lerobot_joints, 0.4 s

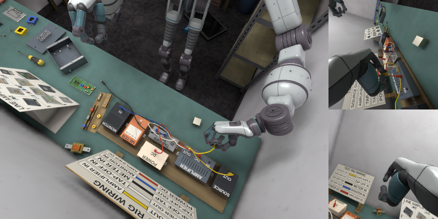R joints 44 20 -16 134 11 -77 37, 683 -99 1234, 61 30 -73, 78 -5 63, 5, tips 24 40 133, 26 77 135, 9 54 93. L joints 44 51 -19 86 95 -59 -103, 782 414 975, 68 -4 -73, 1 100 -5, 0, tips 25 -44 133, 28 -70 135, 9 -56 79. Torso joints 528. Base. Camera 932 239 1650, -31 -11 -94, -40 92 3
{"right_j1.pos": 44.1, "right_j2.pos": 19.9, "right_j3.pos": -16.2, "right_j4.pos": 134.0, "right_j5.pos": 11.4, "right_j6.pos": -76.8, "right_j7.pos": 36.7, "right_grip.pos": 4, "right_thumb_x.pos": 24.5, "right_thumb_y.pos": 40.2, "right_thumb_z.pos": 133.2, "right_index_x.pos": 26.3, "right_index_y.pos": 76.8, "right_index_z.pos": 135.5, "right_middle_x.pos": 8.7, "right_middle_y.pos": 54.2, "right_middle_z.pos": 92.8, "left_j1.pos": 43.8, "left_j2.pos": 51.5, "left_j3.pos": -19.2, "left_j4.pos": 86.3, "left_j5.pos": 94.6, "left_j6.pos": -58.8, "left_j7.pos": -103.4, "left_grip.pos": 0, "left_thumb_x.pos": 24.6, "left_thumb_y.pos": -43.7, "left_thumb_z.pos": 133.1, "left_index_x.pos": 27.7, "left_index_y.pos": -69.5, "left_index_z.pos": 135.2, "left_middle_x.pos": 8.6, "left_middle_y.pos": -56.0, "left_middle_z.pos": 78.8, "t1.pos": 528.3, "forward.pos": 0.0, "left.pos": 0.0, "turn_left.pos": 0.0}

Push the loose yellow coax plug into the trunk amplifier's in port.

{"right_j1.pos": 44.1, "right_j2.pos": 19.9, "right_j3.pos": -16.2, "right_j4.pos": 134.0, "right_j5.pos": 11.4, "right_j6.pos": -76.9, "right_j7.pos": 36.7, "right_grip.pos": 4, "right_thumb_x.pos": 24.5, "right_thumb_y.pos": 40.3, "right_thumb_z.pos": 133.2, "right_index_x.pos": 26.2, "right_index_y.pos": 77.3, "right_index_z.pos": 135.4, "right_middle_x.pos": 8.7, "right_middle_y.pos": 54.3, "right_middle_z.pos": 92.1, "left_j1.pos": 46.5, "left_j2.pos": 48.1, "left_j3.pos": -19.1, "left_j4.pos": 76.4, "left_j5.pos": 96.3, "left_j6.pos": -62.0, "left_j7.pos": -124.5, "left_grip.pos": 0, "left_thumb_x.pos": 25.5, "left_thumb_y.pos": -48.8, "left_thumb_z.pos": 131.0, "left_index_x.pos": 28.4, "left_index_y.pos": -64.6, "left_index_z.pos": 132.2, "left_middle_x.pos": 8.6, "left_middle_y.pos": -56.1, "left_middle_z.pos": 78.8, "t1.pos": 528.3, "forward.pos": 0.0, "left.pos": 0.0, "turn_left.pos": 0.0}
